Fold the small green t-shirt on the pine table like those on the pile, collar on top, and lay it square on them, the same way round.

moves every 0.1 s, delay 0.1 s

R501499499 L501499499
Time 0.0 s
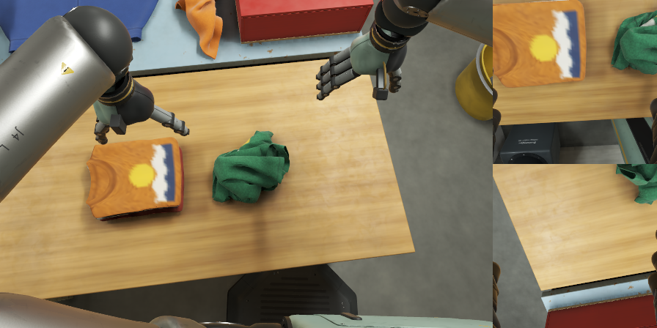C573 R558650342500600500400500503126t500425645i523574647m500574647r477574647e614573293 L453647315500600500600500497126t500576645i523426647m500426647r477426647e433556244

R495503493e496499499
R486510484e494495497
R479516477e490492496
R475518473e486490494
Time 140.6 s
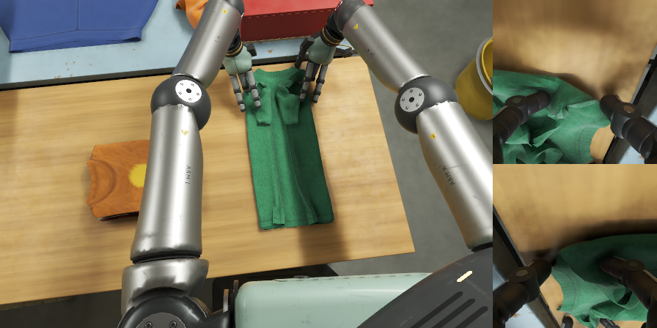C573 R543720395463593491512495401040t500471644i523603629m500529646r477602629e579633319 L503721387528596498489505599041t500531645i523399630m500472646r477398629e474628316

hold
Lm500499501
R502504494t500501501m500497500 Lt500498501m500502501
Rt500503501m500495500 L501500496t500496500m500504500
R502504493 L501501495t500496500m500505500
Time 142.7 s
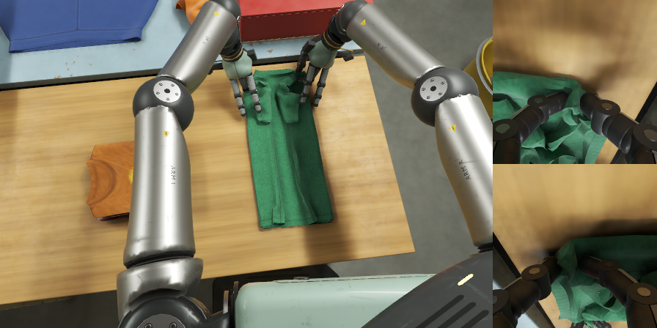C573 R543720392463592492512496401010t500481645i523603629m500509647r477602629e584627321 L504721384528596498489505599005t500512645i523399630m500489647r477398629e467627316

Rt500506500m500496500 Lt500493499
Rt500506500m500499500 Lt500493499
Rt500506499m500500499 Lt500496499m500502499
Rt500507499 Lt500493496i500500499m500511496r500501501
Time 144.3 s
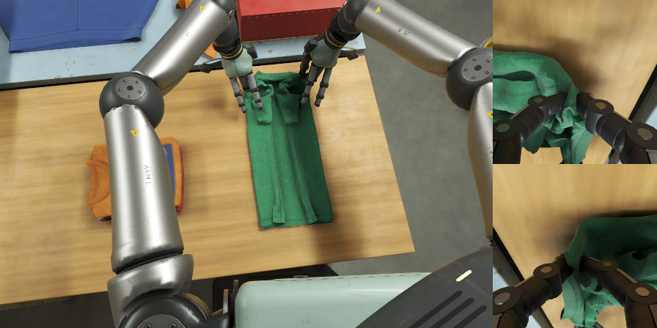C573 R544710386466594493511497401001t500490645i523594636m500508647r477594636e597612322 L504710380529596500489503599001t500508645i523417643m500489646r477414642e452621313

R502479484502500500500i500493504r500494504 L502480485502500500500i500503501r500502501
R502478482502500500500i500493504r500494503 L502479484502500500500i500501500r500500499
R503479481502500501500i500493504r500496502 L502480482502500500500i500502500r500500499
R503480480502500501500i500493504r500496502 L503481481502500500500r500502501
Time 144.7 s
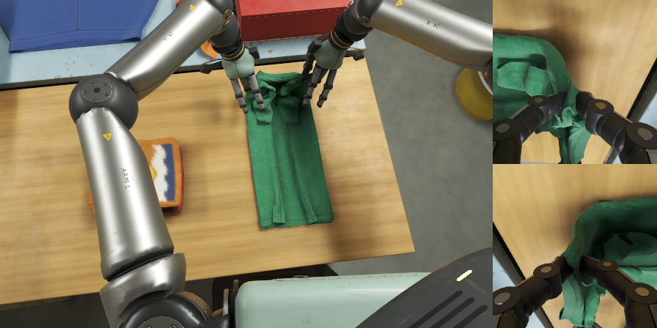C573 R545702380466594497511500401001t500490646i523585642m500508647r477586642e609603320 L505702373529596504489500599001t500508645i523421645m500489646r477417643e442617310

R502481480503500500500r500495502 L503481481503500500500r500505502
R502481481503500500500i500497501 L503481481503500500500
R502482481502500501500r500496502 L502483481502500500500e487491494
R503483481503500501500i500498500r500497501 L502484481503500500500
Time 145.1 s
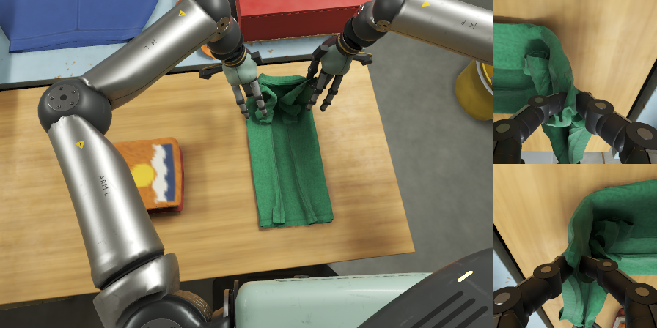C573 R545693371466594501511505401001t500490646i523579645m500508647r477580644e619597317 L506694365529596508489495599001t500508645i523422645m500489646r477422645e434614306

R503485481503500500500 L503484481503500500500
R503485480503499500500 L503485481503500500500
R502487481503499501500 L502487482503500501500
R502488483502500501500 L502488482503500501500
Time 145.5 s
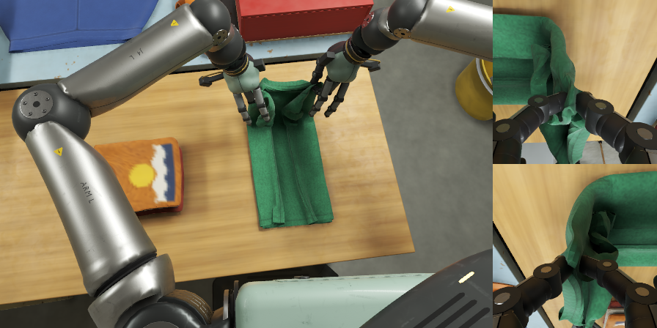C573 R547687363465594506511510401001t500490646i523577645m500508647r477578645e628593313 L507687357528595513489490599001t500508645i523422645m500489646r477422645e429611302

R502489484502500500500e509491493 L503489483
R502490485502500500500 L502490486502500500500e496492496
R501493489 L501493490e497491497
L500497495
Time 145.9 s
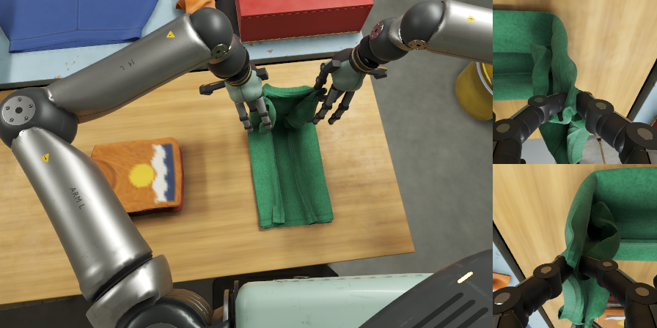C573 R547683357465593509511513402001t500490646i523577645m500508647r477578645e632590310 L507683351527595517489486598001t500508645i523422645m500489646r477422645e426608300

R500499499500500500500 L500499498
L500500499
hold
hold
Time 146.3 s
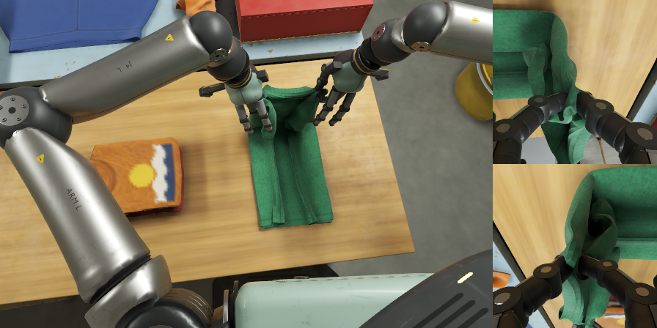C573 R547683357465593509511513402001t500490646i523577645m500508647r477578645e632590310 L507683351528595516489486598001t500508645i523422645m500489646r477422645e426608300

hold
R500499499501500500500 L501498500
hold
R500499499
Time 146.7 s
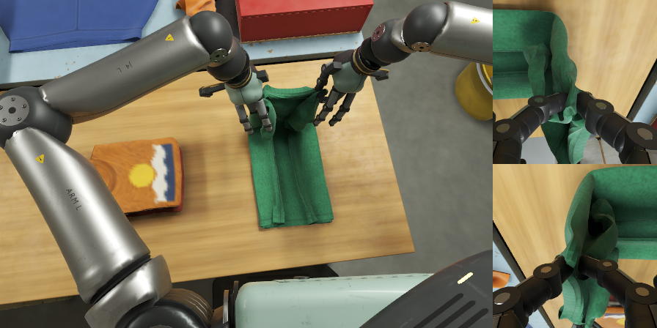C573 R547682357465593509511514402001t500490646i523577645m500508647r477578645e632590310 L508682351528595516489487598001t500508645i523422645m500489646r477422645e426608300

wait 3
R500499499
hold
Li500503501r500502500
Li500509504r500509504
Li500509504r500509504
Li500509503r500509503
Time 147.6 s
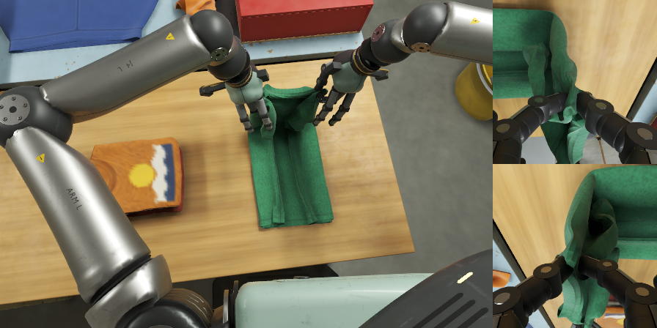C573 R547682357465593509511514402001t500490646i523577645m500508647r477578645e632590310 L508682351528595516489486598001t500508645i523427647m500489646r477427647e426608300

Li500510503r500510503
Li500510503r500510503
Li500510502r500510502
Li500510502r500510502
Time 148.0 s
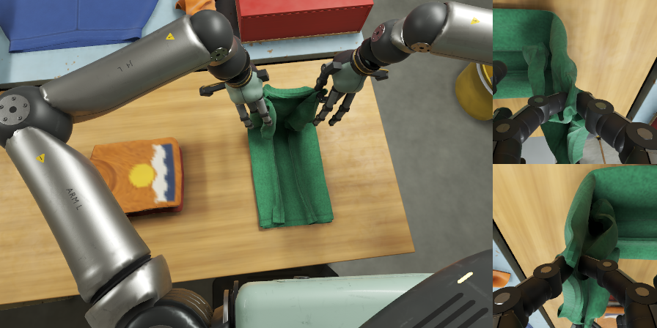C573 R547682357465593509511514402001t500490646i523577645m500508647r477578645e632590310 L508682351528595516489486598001t500508645i523439651m500489646r477438650e426608300

Li500510502r500510502
Li500509501r500509501
hold
Li500504500r500504500
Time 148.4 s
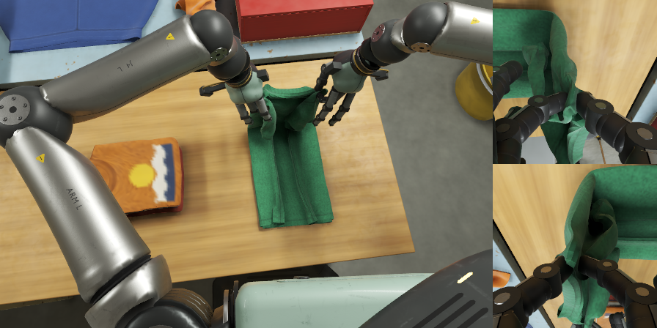C573 R547682357465593509511514402001t500490646i523577645m500508647r477578645e632590310 L508682351528595516489487598001t500508645i523450652m500489646r477450652e426608300

Li500504500r500504500
Ri500497501r500498500 Lr500504500
Ri500491504r500491504
Ri500491503r500491503 Li500502499r500503499
Ri500490503r500491503 Li500502499
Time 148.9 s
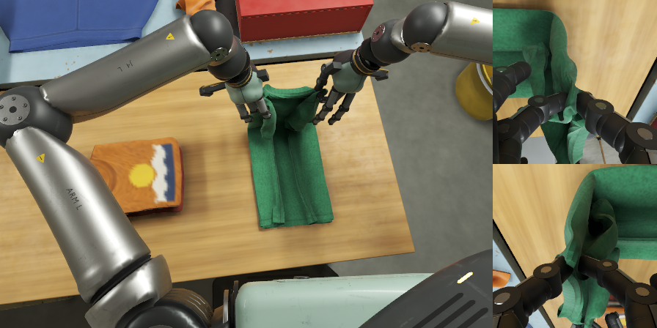C573 R547682357465593509511514402001t500490646i523571647m500508647r477571647e632590310 L508682351528595516489487598001t500508645i523455652m500489646r477456652e426608300

Ri500490503r500490503 Li500502499r500503499
Ri500490502r500490503 Li500503499r500503499
Ri500490502r500490502 Li500504499r500504499
Ri500490502r500490502 Li500504499r500504499
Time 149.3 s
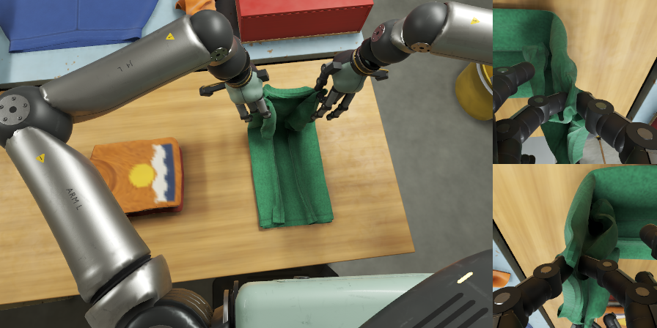C573 R547682357465593509511514402001t500490646i523559650m500508647r477560650e632590310 L508682351528595516489487598001t500508645i523459651m500489646r477460651e426608300

Ri500490501r500490502 Li500504499r500504499
Ri500490501r500490501 Li500504499r500504499
Ri500492501 Li500504499
Ri500493500r500495500 Li500503499r500503499
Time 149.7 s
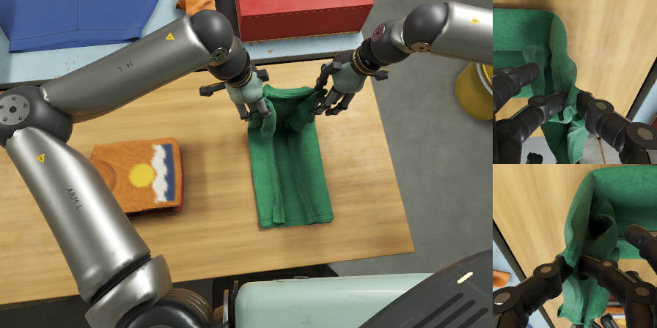C573 R547682357465593509511514402001t500490646i523548652m500508647r477548652e632590310 L508682351528595516489487598001t500508645i523464649m500489646r477464649e426608300

Rr500495500 Li500503499r500503499
R501497496i500496499 L500497496501500500500i500503499r500503499
R501493490502500500500i500496499r500496500 L501493490503500500500i500503499r500503499
R502490484504500501500i500496499r500497499 L502490484504500501500i500503499r500503499
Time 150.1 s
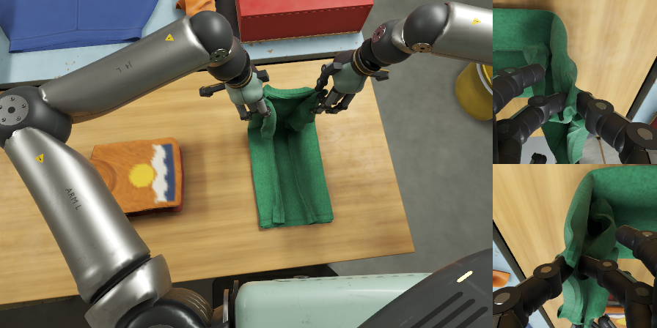C573 R547681355465593510511515402001t500490646i523541651m500508647r477544652e633589309 L508681349528594518489485598001t500508645i523467648m500489646r477468648e425608299

R502489480504500501500i500496499 L503489480504500501500i500503499r500503499
R503490478504500500500i500496499r500498499 L504490478504500500500r500502499
R503493478505500500500r500497499 L503493477505500500500
R502495479505500501500i500497499r500497499 L502496478505500501500i500501499
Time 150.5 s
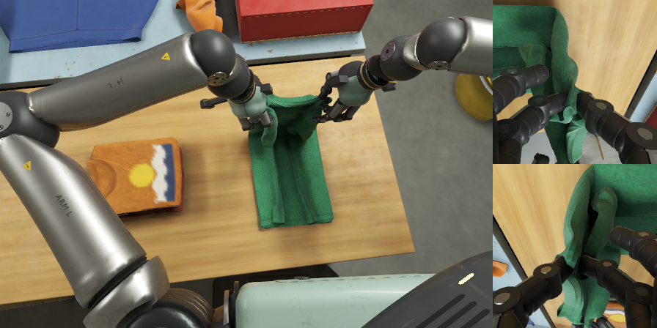C573 R548677346464592517511522403001t500490646i523537650m500508647r477540651e639587305 L509677340527593525489478597001t500508645i523470647m500489646r477470647e422606297

R502497480505500501500i500497499r500497499 L502497480505500501500
R502498484504500500500i500497499r500497499 L502498485
Ri500497499r500497499 L501499493501500500500
R500500498i500497499r500497499
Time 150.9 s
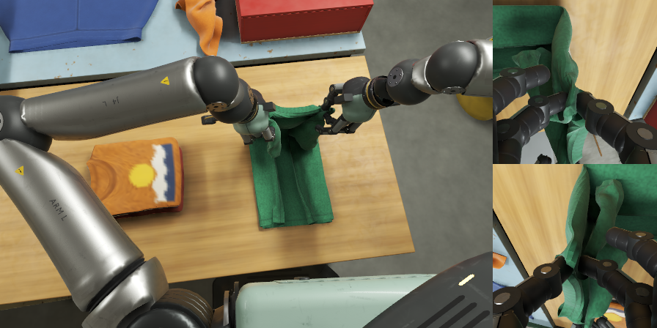C573 R549677340463590522511528405001t500490646i523534649m500508647r477536649e642587302 L510677335526592529489473596001t500508645i523471646m500489646r477471647e421606296

Ri500497499r500497499 L500500499
Ri500497499r500497499
Rr500497499
Rr500497499
